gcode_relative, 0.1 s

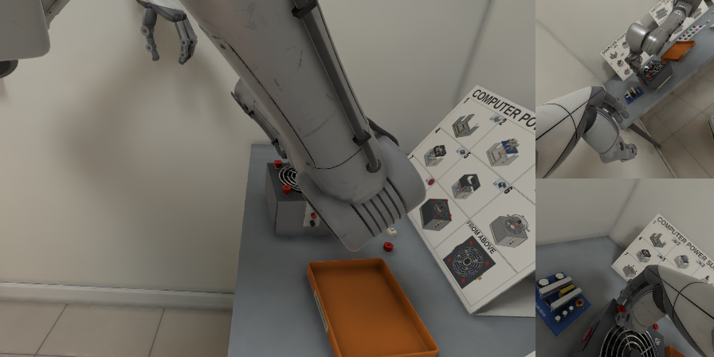R 607 -139 110, 3 -3 -100, 77 -63 5, 14, tips 16 35 134, 26 65 135, 7 65 135, -11 44 71. L 502 258 270, 0 -1 -100, -56 83 0, 49, tips 13 -18 134, 25 -84 135, 6 -84 135, -11 -84 131. Base. Camera -1 -447 438, 69 52 -50, 63 -77 7

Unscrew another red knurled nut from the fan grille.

T1 G91 G1 X0.0 Y0.4 Z0.2 A-0.1 B0.0 C6.0 S12.7
T1 M100 (thumb) 0.0 3.4 0.1
T1 M100 (index) -1.0 3.6 0.0
T1 M100 (middle) -1.0 2.6 0.1
T2 G91 G1 X0.1 Y0.3 Z-0.1 A0.0 B0.0 C0.0 S49.4
